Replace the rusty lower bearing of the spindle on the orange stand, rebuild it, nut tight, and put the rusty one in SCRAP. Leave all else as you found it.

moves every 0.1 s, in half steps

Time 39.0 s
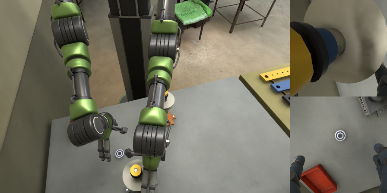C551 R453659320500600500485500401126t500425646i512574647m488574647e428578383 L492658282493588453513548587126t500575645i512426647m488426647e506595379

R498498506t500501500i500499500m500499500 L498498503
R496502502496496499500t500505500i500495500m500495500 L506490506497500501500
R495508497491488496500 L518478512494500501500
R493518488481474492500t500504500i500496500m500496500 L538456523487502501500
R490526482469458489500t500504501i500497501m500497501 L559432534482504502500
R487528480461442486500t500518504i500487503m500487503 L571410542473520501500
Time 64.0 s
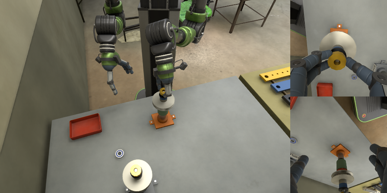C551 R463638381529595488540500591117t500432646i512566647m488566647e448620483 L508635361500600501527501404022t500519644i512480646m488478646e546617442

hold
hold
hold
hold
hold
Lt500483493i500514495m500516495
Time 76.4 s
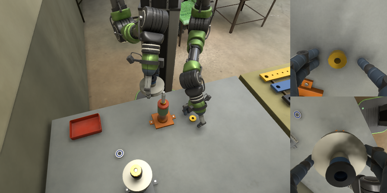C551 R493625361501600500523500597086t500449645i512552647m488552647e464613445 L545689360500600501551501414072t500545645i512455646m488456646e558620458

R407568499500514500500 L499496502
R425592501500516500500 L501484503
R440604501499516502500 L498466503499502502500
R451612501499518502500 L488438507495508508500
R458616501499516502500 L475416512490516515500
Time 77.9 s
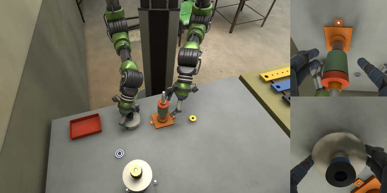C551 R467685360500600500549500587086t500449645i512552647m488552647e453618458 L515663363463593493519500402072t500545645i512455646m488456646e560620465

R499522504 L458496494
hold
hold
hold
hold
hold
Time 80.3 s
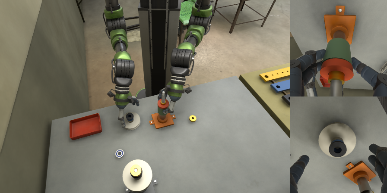C551 R468672360515599494538500593114t500434646i512565647m488565647e451619465 L508662361463593494518501402040t500528644i512470646m488472646e559620462

R555456526488470463500 L501458503
R561466528490472465500 L501458503
R559474527491478470500
R551480521494482477500
R533488515 L502488504
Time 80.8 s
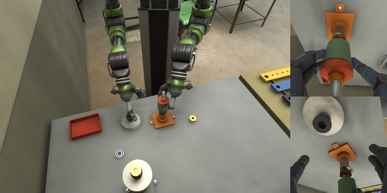C551 R479665365537593492521500598114t500434646i512565647m488565647e449620472 L508656361462592493518500402040t500528644i512470646m488471646e559620461

R518494509498494492500
hold
R502498504
L501496503
hold
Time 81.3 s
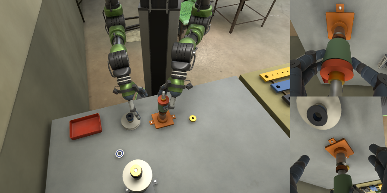C551 R482665366540591492518500598114t500434646i512565647m488565647e449620473 L508655361462592493518500402040t500528644i512470646m488471646e559620461

hold
hold
R501498503
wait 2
Rt500508500i500493500m500493500 L501478503
Rt500512500i500489500m500489500 L501458503t500467486i500531489m500530489
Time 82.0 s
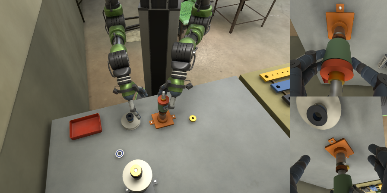C551 R482665366540591493518500598106t500438646i512562647m488562647e449620473 L508655361462592493518500402040t500528644i512470646m488471646e559620461

Rt500511500i500489500m500489500 L501428503
Rt500511500i500489500m500489500 L501404503
Rt500511500i500489500m500489500 L501386503
Rt500511500i500489500m500489500 L501378503
R501498503t500511500i500489500m500489500 L502376504
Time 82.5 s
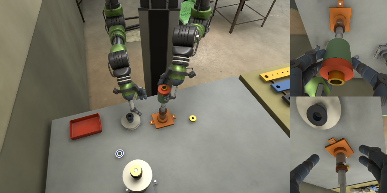C551 R482665366540591493518500598075t500454646i512546647m488546647e449620473 L508638361462592493518500402040t500528644i512470646m488472646e557620456

Rt500511500i500489500m500489500 L503380502
Rt500511500i500488500m500488500 L514400500500498500500
R503498502t500509498i500493499m500493499 L530420498500496500500
R517498499t500503500i500497500m500497500 L558450495500488500500
R535498497t500509498i500493499m500493499 L585474491500478500500
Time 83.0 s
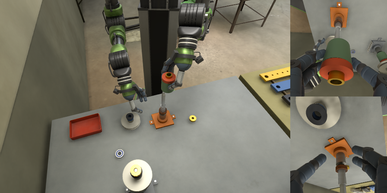C551 R482665366540591493518500598048t500468645i512533646m488533646e449620473 L511620361462592492520500402040t500528644i512470646m488472646e554619448

R566498491t500519495i500484497m500484497 L605496490500470500500
R590498487t500499500i500499500m500499500 L613508488500466500500
R602498483499500502500 L615514489500464500500
R599496484 L610514489500466500500
R580498488t500495501 L595512491501472498500
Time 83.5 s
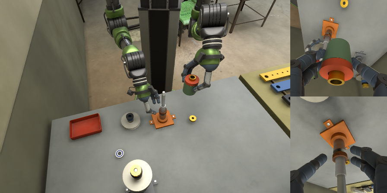C551 R498665363540591492518500598044t500469645i512530646m488530646e452619467 L533621358464592484541500409040t500528644i512470646m488472646e557620453

R560498492 L574508493501480498500
R537498495 L547504498
hold
L508496503498498499500
R501498503
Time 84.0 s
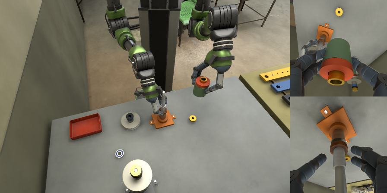C551 R506664362539592492518500598046t500468645i512531646m488531646e454619463 L543623357466592482549500413040t500528644i512470646m488472646e558620454

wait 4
L498496503
hold
hold
R501498503t500508500i500492500m500492500
R503498502t500511500i500488500m500488500
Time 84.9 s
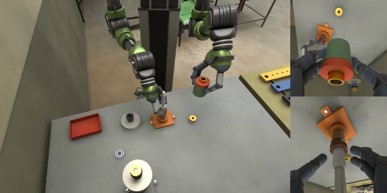C551 R506664362540591492518500598040t500471645i512528647m488528647e454619463 L543623357467592481549500413040t500528644i512470646m488472646e558620454

R504498501501500498500t500512500i500488500m500488500
Rt500511500i500488500m500488500
Rt500503500i500499500m500498500
Rt500504499i500497499m500497499
Rt500507497i500494498m500495498
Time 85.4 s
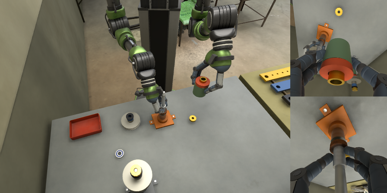C551 R507664361540591493518500598019t500481645i512518647m488518646e454619463 L543623357467592481549500413040t500528644i512470646m488472646e558620454

R498498503t500509497i500492498m500493498 L498494503
R498490503
R498480503
R498456503i500493498 Lt500467487i500531488m500530488
R498434503t500508498
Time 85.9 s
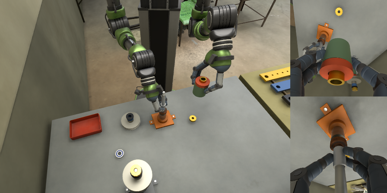C551 R507661361540591493519500598015t500483645i512516646m488515646e454619463 L542623357467592481549500413040t500528644i512470646m488472646e557620454

R499404502t500508497m500495498
R499384502
R499368502m500494498
R499364504t500509497i500492497
R497368505
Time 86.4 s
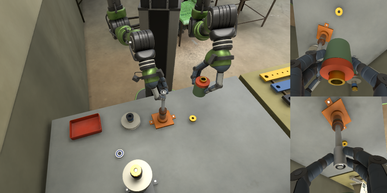C551 R507641361540591492519500598014t500484644i512516646m488515646e456618458 L542623357467592481549500413040t500528644i512471646m488472646e557620454

R492382512
R477410523
R462442540
R450486554
R444524559500502500500
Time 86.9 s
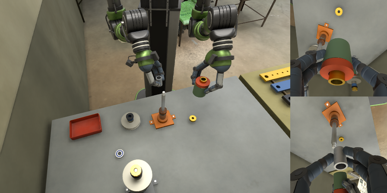C551 R501625367540591492519500598014t500484644i512516646m488515646e456618457 L543623356466592481549500413040t500528644i512471646m488472646e557620454

R445566557502504501500
R451596552
R460616543500504500500
R467628536500506500500
R472630532
